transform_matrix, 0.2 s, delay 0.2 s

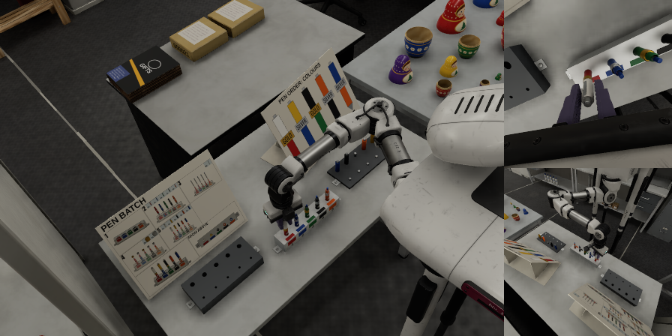R 592 151 116, 0 0 -100, -23 -97 0, 21. Base. Camera -41 640 1362, 54 -35 -77, -66 -74 -13
matrix: 0.974 -0.228 0.004 0.592 -0.228 -0.974 0.002 0.151 0.003 -0.002 -1.000 0.116; gripper: 0.021
base: 0.000 0.000 0.000

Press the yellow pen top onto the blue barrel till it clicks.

matrix: 0.974 -0.228 0.005 0.592 -0.228 -0.974 0.003 0.151 0.004 -0.004 -1.000 0.120; gripper: 0.030
